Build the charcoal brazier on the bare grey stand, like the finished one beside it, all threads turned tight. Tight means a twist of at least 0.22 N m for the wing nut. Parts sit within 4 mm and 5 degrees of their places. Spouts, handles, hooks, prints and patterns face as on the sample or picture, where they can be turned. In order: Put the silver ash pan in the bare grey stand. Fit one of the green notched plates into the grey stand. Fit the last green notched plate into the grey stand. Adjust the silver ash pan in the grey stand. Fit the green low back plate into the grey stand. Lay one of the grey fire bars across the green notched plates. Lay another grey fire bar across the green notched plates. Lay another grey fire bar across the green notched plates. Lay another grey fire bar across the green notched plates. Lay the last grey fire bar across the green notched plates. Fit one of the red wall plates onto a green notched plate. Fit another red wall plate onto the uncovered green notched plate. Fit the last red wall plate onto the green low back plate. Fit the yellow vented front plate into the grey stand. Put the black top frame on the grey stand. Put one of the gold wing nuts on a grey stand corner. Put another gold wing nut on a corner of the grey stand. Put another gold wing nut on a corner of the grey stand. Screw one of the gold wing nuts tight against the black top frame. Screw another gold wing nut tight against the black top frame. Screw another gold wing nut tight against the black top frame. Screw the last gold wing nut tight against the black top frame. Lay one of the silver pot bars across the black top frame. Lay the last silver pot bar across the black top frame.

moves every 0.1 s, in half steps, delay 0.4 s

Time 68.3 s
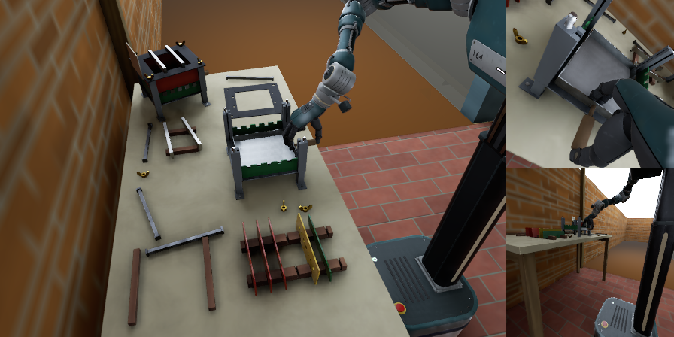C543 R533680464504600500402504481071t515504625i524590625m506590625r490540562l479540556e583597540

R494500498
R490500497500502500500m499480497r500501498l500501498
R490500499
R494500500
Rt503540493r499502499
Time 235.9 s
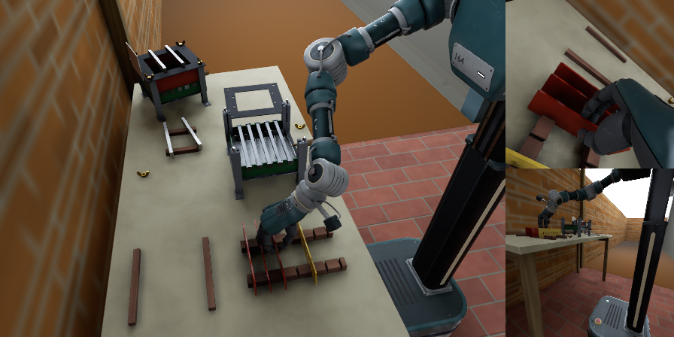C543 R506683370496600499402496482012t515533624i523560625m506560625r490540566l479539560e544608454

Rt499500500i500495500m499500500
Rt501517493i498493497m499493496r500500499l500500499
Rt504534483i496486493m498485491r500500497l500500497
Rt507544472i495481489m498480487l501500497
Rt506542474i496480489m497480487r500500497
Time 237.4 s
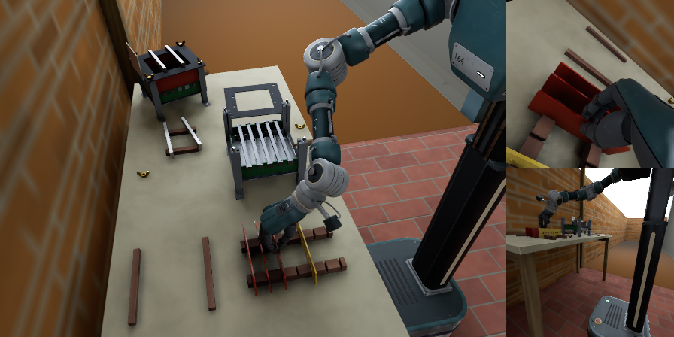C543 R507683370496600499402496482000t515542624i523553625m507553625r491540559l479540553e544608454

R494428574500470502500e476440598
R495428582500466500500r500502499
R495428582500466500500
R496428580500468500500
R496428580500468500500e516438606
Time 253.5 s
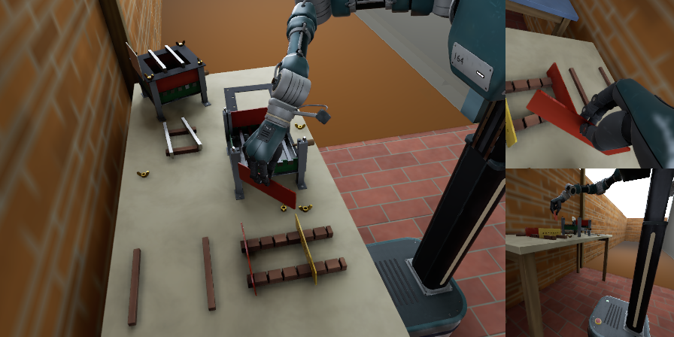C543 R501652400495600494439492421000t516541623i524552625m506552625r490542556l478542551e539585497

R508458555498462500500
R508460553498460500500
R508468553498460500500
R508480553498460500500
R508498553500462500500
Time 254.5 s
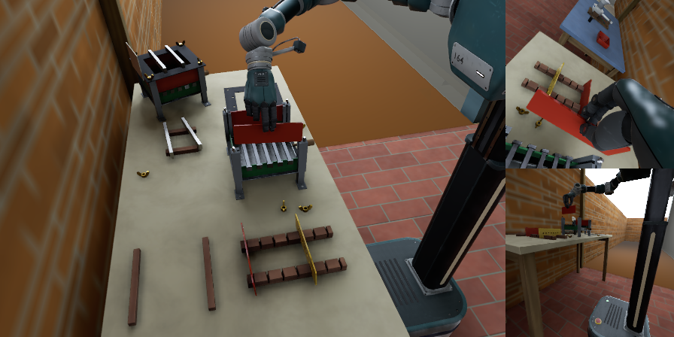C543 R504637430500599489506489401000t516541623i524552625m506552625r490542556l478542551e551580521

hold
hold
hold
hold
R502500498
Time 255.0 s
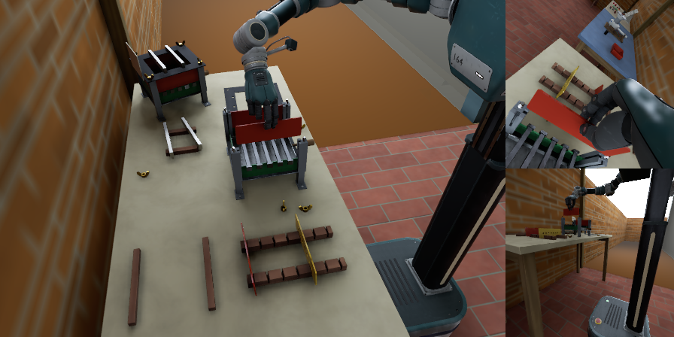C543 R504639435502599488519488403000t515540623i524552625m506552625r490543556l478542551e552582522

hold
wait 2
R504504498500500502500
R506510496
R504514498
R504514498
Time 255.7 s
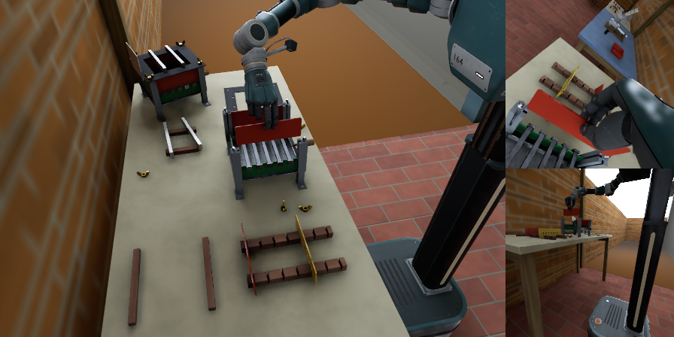C543 R504639435502599488519488402000t515540623i524552625m506552625r490543556l478542551e551583521

R502516498
R502516498
R502516498
R504514498
hold
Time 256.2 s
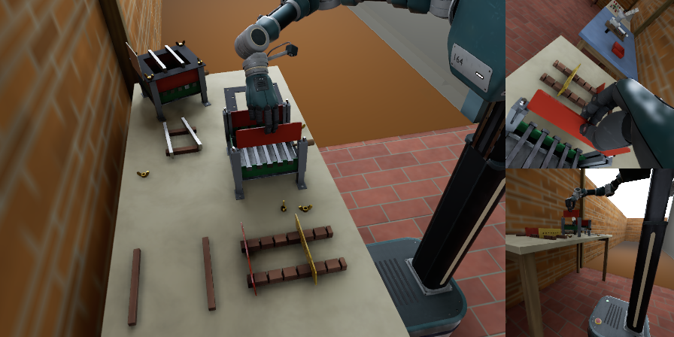C543 R505643435501599488519488402000t515540623i524552625m506552625r490543556l478542551e552584521

hold
hold
R502498498
R502500498
R502514498
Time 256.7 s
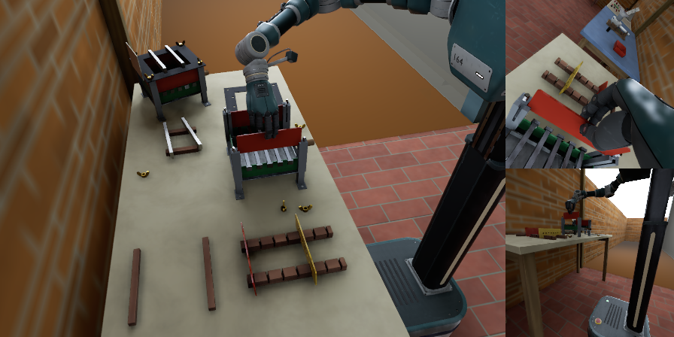C543 R505647435501599488519488402000t515540623i524552625m506552625r490543556l478542551e552586521

R502530498
R502542500
R502544500e499516492
R502534500
R502524500
hold
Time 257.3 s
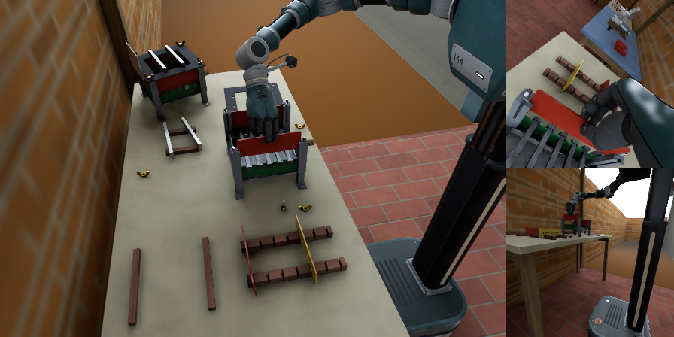C543 R505652435501599488519488402000t515540623i524552625m506552625r490543556l478542551e551588520

hold
R502498500t504538477m498478485
hold
Rt502530484i496485493m498483489
Rt501511496i498495498m499494497
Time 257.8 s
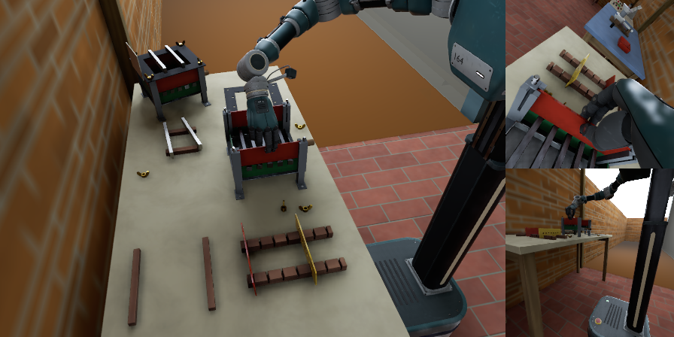C543 R505659435501599488519488402000t515541623i524552625m506552625r490543556l478542551e551591519

Rt500499500i499501500m499500500
Rm499501500
Rt500499500i499501500m500501500
Rt500498499i500502499m500502499
Rt500494500i500505499m500506499r500499501l500499501
Ri500506500m500507499r500499502
Rt500497501i499505501m500505500r500500505l501498505
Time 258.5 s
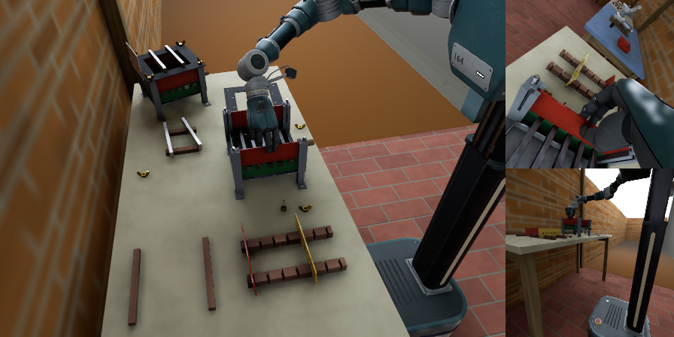C543 R505659435501599488519488402001t515538624i525555625m506554626r490543556l478542551e551591519

Rt500499501i499502501r500499504l500499504
Rr500499507l501499506
Rm500499500
Rr500499504l501499503
hold
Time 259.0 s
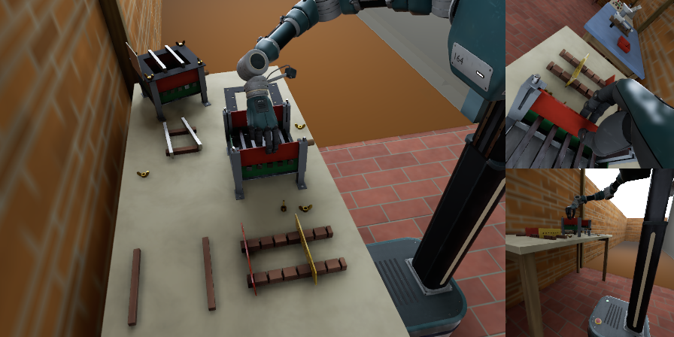C543 R504659436501599488519488402013t515533624i524561625m506561625r490542559l478540554e551591519

Rl500500501
R502496498
R502480498
R502460494500502502500
R500448480500512502500
R495452463502524500500
R494476451502532498500e487478487
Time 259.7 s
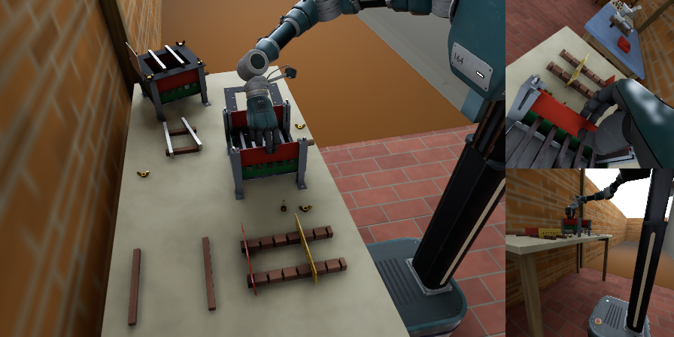C543 R504659435501599488519488402013t515533625i524561626m506561625r490540566l479539559e551591519

R493500443502536500500e482480478
R491516441502536500500e478488470
R489522441502538500500e477484466
R491524443502538500500
R491524441502538500500
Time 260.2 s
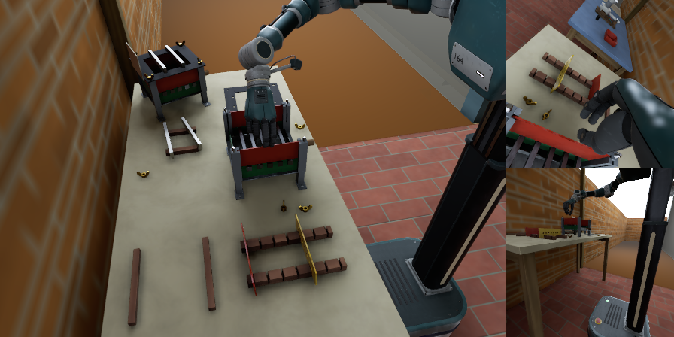C543 R503649429499599489503489401013t515533625i524561626m506560625r490540566l479539559e550586519

R491524441502540500500
R491524441502540500500
R493524443502538498500
R491524443500538500500
R489522441500540500500
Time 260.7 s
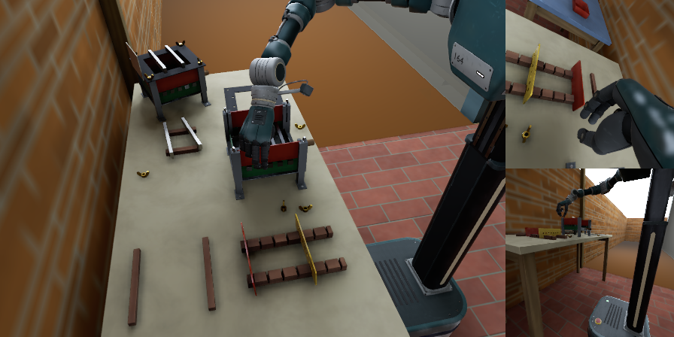C543 R499655414496600492470491405013t515533625i524561626m506560625r490540566l479539559e543580508

R489524441500540500500
R487524441502540500500
R489524441502538500500
R489522441502538500500e498534424
R489524443500538500500e501530418
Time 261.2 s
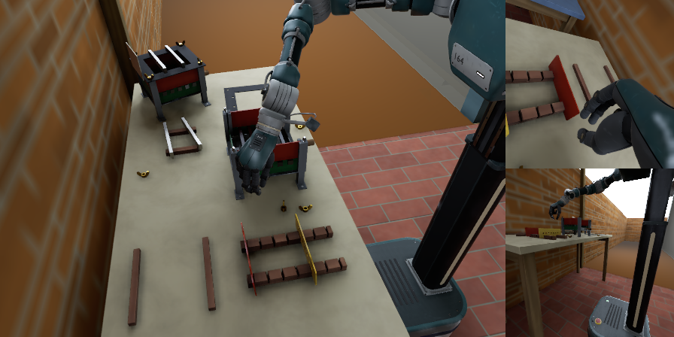C543 R496661398495600494439493421013t515533625i524561626m506560625r490540566l479539559e538584493

R489524443500538500500
R491524443502538498500
R491524443502538498500
R490522445500534500500
R491516457500528502500
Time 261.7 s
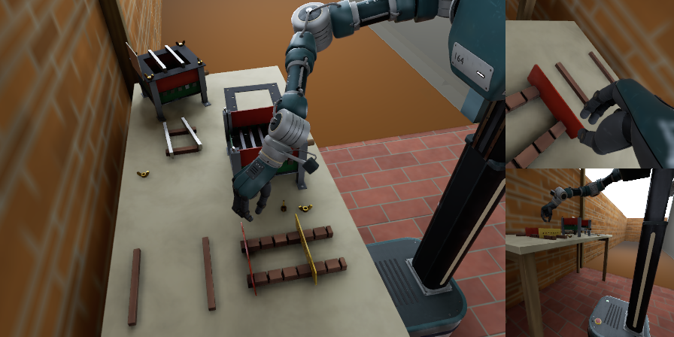C543 R492668383495600497415494448013t515533625i524561626m506560625r490540566l479539559e537595474

R494510471500520500500
R499504486500510500500
R502502496
hold
hold
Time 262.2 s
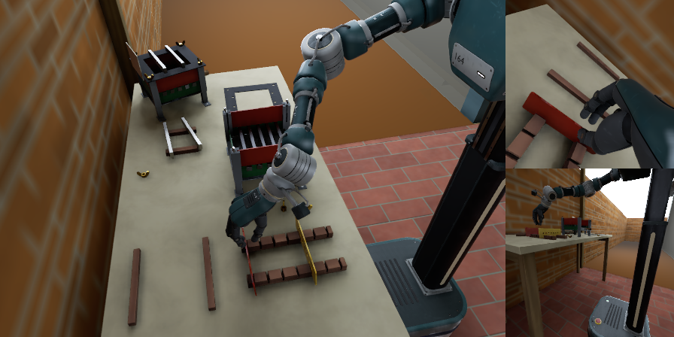C543 R489674369496600499403496478013t515533625i524561626m506560625r490540566l479539559e542602451

hold
hold
R502514500e510522497
R502530500e519540493
R502538500e523544492
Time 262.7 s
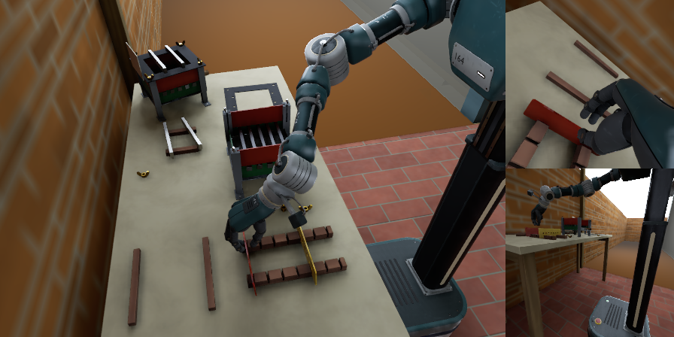C543 R489675367496600499402496482013t515533625i524561626m506560625r490540566l479539559e543603447

R502534500e521536490
R502520500e513522493
hold
hold
hold
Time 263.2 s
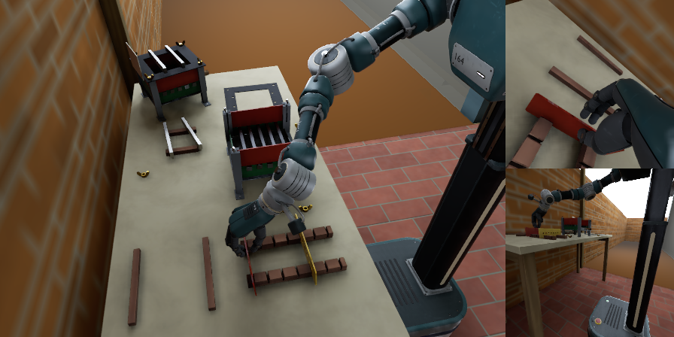C543 R489682367496600500402496482013t515533625i524561626m506560625r490540566l479539559e546609447

R502500500
hold
Rt500505500i500495500m500495500
hold
Rt500505500i500494500m500495500
Rt500505500i500494500m500495500
Rt500505500i500494500m500495500
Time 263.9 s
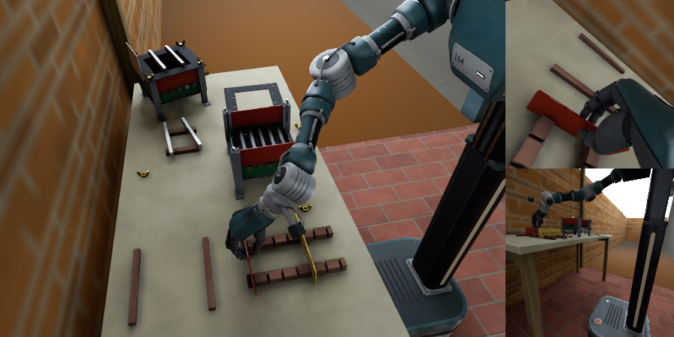C543 R489683367496600500402496482012t515533625i524561626m506560625r490540566l479539559e547612446

Rt500502499i500498499m500499499
Rt502518492i498492495m500493495r500500499l500500499
Rt504534482i496485492m499486491r500500497l500500497
Rt506542474i494479489m498481488l501500497
Rr500500497
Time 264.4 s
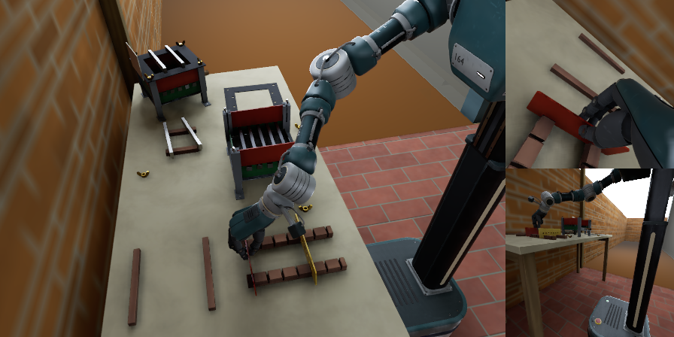C543 R489683367496600500402496482000t515538625i524553626m506553626r490540566l479539559e547612446

Rm499480488r500500497l501501498
Ri493478489l500500498
Rr500500497l500500498
Rt506539475r500500497l500500498
hold
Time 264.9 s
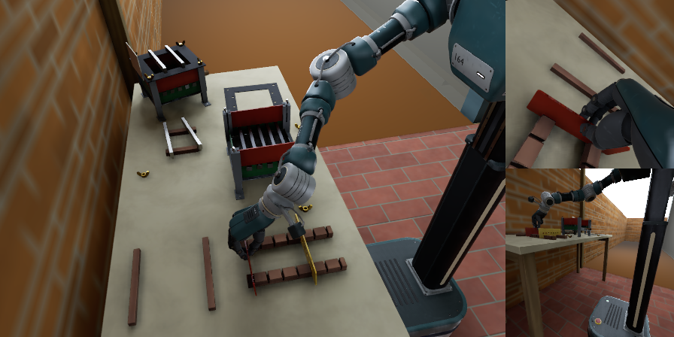C543 R489684367496600500402496482000t516542624i525553625m506553625r490540562l479539556e547612446

Rr499501498l500501498
hold
R502496500
Rr500501499l500501499
hold
R504496502
Rr500502499
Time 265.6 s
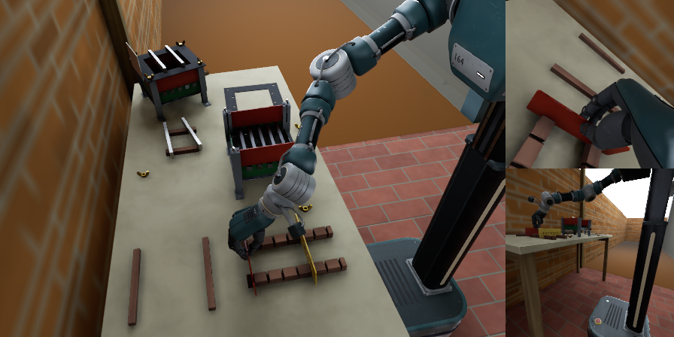C543 R489684367496600500402496482000t516542623i525553625m506553625r490540557l479541552e547612446

R502494500
R502476500
R502456502
R501440514
R500430530500500502500
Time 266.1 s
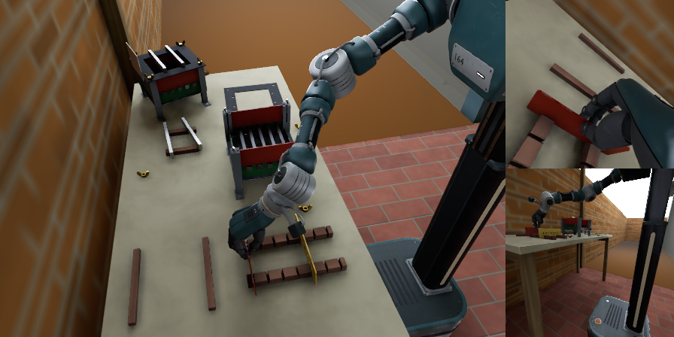C543 R489683368496600500402496482000t516542623i525553625m506553625r490542556l478542551e547612447

R494424554e473468566
R491418567e472460578
R492418576500500500500e475456582
R494418576500500502500
R492418574
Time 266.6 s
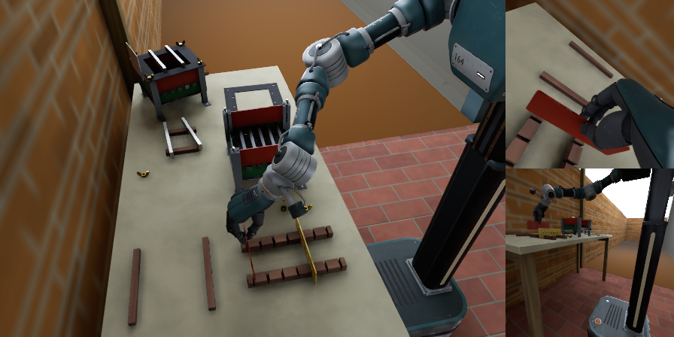C543 R488670372495600499402495482000t516542623i525553625m506553625r490543556l478542551e543608453

R492418572
R492418574
R492424578500500502500e502460572
R489444585e510466579
R488468597500500502500e519480584
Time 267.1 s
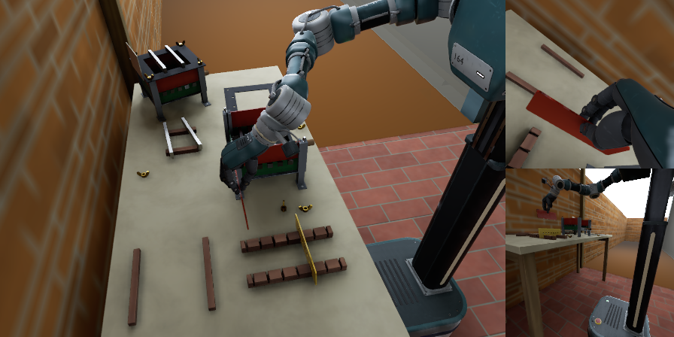C543 R485648392493600499402493482000t516542623i525553625m506553625r490543556l478542551e538598475

R488486603e529492589
R489496605500500502500e535496587
R489502605i493478488e539496583
R487504605502500502500e542492578
R488508601502500502500
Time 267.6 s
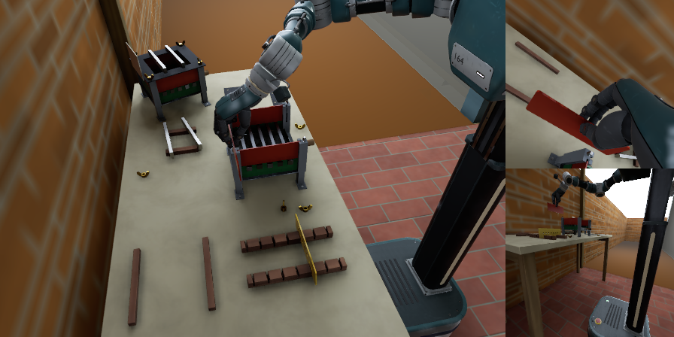C543 R482634416492600498402491482000t516542623i525553625m506553625r490543556l478542551e540589497

R488512593500500502500
R492516574500500502500
R496516550500500502500
R500510522
hold
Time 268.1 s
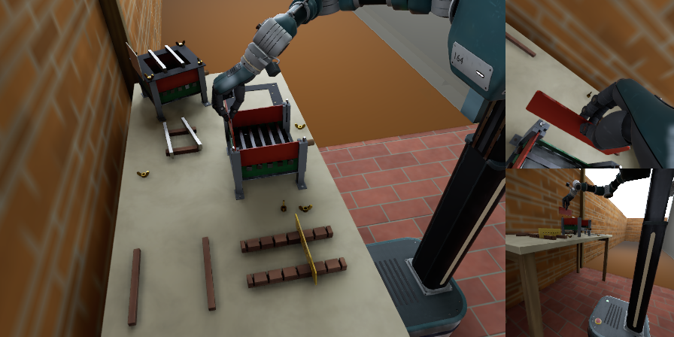C543 R478636444490599499402490482000t516541623i525553625m506553625r490543556l478542551e550588519

hold
hold
hold
hold
hold
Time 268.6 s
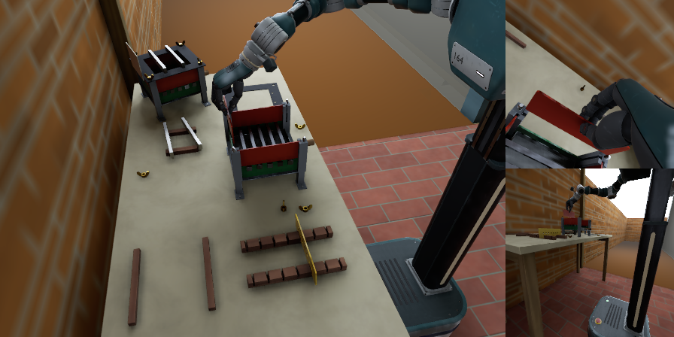C543 R477639454489599498402489482000t516541623i525553625m506553625r490543556l478542551e556588526

R502498496
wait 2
Rt507539476i493477487m498480487
hold
R504498500500500502500
R508500503502502504500
R510504501502504506500
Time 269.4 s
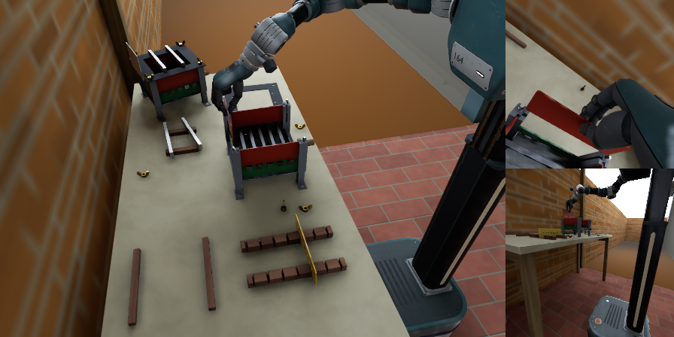C543 R477639453489599498402489482000t516541623i525553625m506553625r490543556l478542551e556589526

R508510499
R504514498
R502514498
R502514498
R502514498
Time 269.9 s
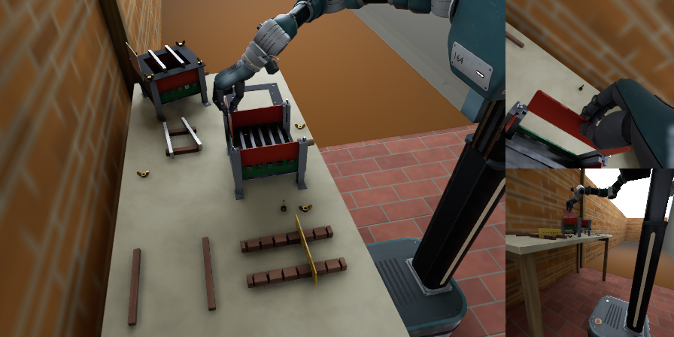C543 R477640454486599499402486484000t516541624i524553625m506553625r490543556l478542551e557589526

R502514498
R502514498
R504510498
hold
hold
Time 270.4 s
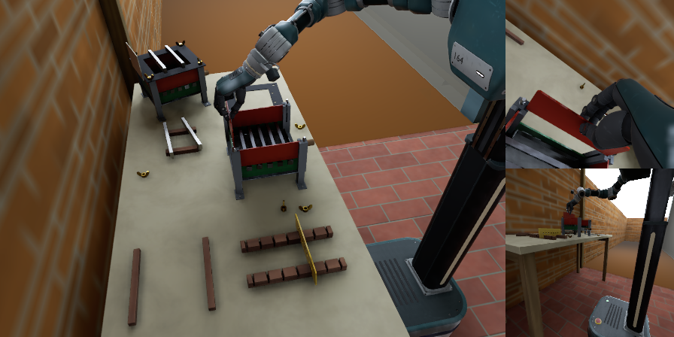C543 R477644454486599499402486484000t516541624i524553625m506553625r490543556l478542551e557591526

hold
R502512498e498500498
R502530498500500498500e498506496
R502542500e498514494
R502546500e500518494
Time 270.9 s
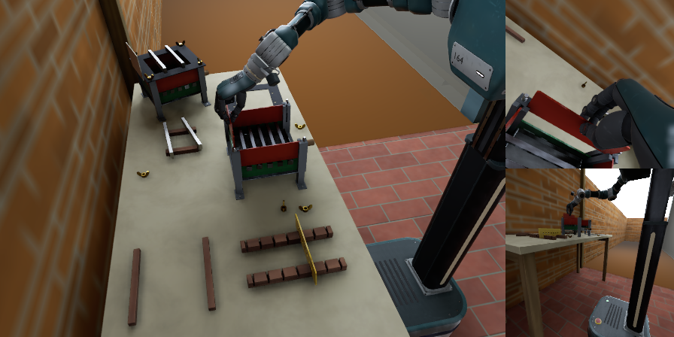C543 R477647454486599499402486484000t516541624i524552625m506553625r490543556l478542551e557592526

R502536498498500500500
R502522498
R504510498
hold
hold
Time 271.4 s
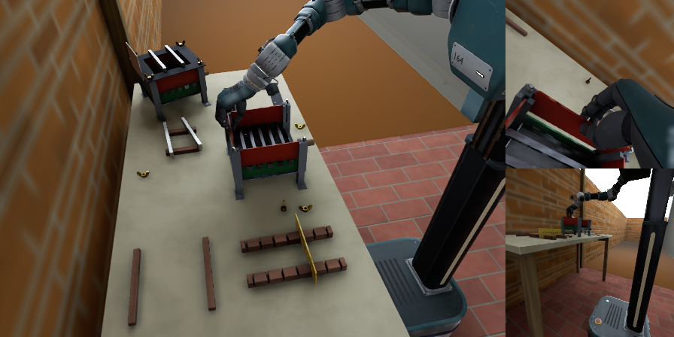C543 R477655454487599499402487484000t516541624i524552625m506553625r490543556l478542551e557595525

R502500498t503521491i497488495m499489495
Rt501500500i500499500m500499500
Rt500499500i500501500m500501500
Rt500499500i500502500m500502500
Rt500499499i500502499m500502499
Rt500498500i500503500m500502500
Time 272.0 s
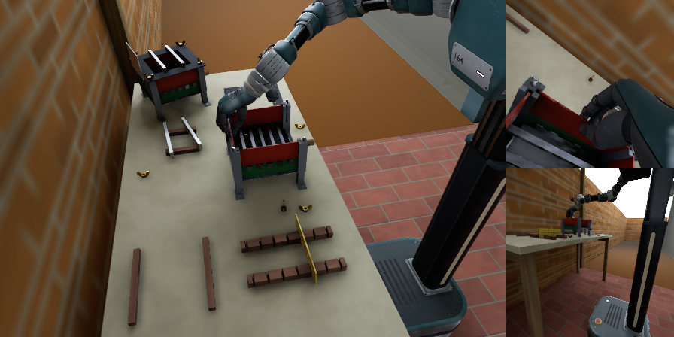C543 R477659454487599498402487484000t516541624i524553625m506553625r490543556l478542551e557596524

Rt500494500i499506500m500505500r500499504l500499501
Rl501498505
Rt500497500r500498507l500499504
Ri500501500l500499502
Rr500501503l500500502
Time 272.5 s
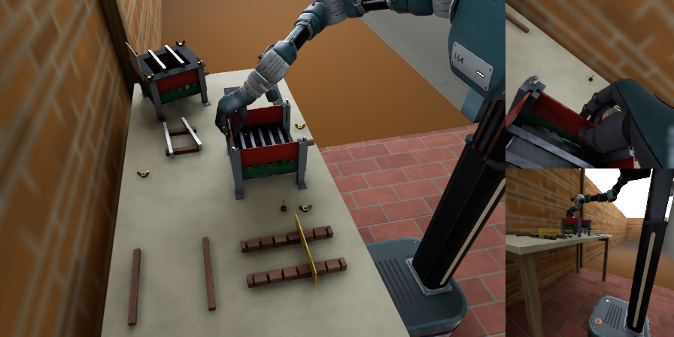C543 R477659454487599498402487484004t515537624i524557625m506556625r490543556l478542551e557596524

Rr500500502
Rr500500502
Rl500500502
Rr500499501
R502492498r500499501
